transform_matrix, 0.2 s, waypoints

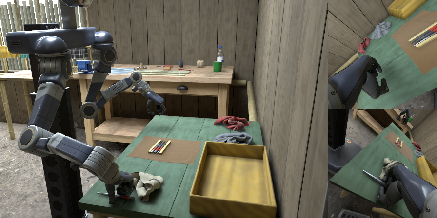R 395 -401 -4, 0 0 -100, 2 100 0, 6, tips 17 32 106, 18 63 107, 6 43 74, -10 40 66, -21 39 59. L 347 240 78, 0 1 -100, -100 0 0, 11, tips 17 -29 107, 17 -65 108, 6 -44 74, -10 -40 66, -21 -39 59. Base. Camera 776 -1150 580, -26 92 -30, 97 26 -2
right matrix: -1.000 0.024 0.003 0.395 0.024 1.000 0.005 -0.401 -0.003 0.005 -1.000 -0.004; gripper: 0.006; thumb: 0.017 0.032 0.106; index: 0.018 0.063 0.107; middle: 0.006 0.043 0.074; ring: -0.010 0.040 0.066; little: -0.021 0.039 0.059
left matrix: 0.000 -1.000 -0.002 0.347 -1.000 0.000 0.006 0.240 -0.006 0.002 -1.000 0.078; gripper: 0.011; thumb: 0.017 -0.029 0.107; index: 0.017 -0.065 0.108; middle: 0.006 -0.044 0.074; ring: -0.010 -0.040 0.066; little: -0.021 -0.039 0.059
base: 0.000 0.000 0.000

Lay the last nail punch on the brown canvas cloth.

right matrix: -1.000 0.024 0.003 0.395 0.024 1.000 0.002 -0.402 -0.003 0.002 -1.000 -0.005; gripper: 0.004; thumb: 0.017 0.033 0.106; index: 0.018 0.059 0.108; middle: 0.006 0.044 0.073
left matrix: 0.000 -1.000 -0.002 0.347 -1.000 0.000 0.005 0.240 -0.005 0.002 -1.000 0.078; thumb: 0.017 -0.028 0.106; index: 0.018 -0.066 0.107
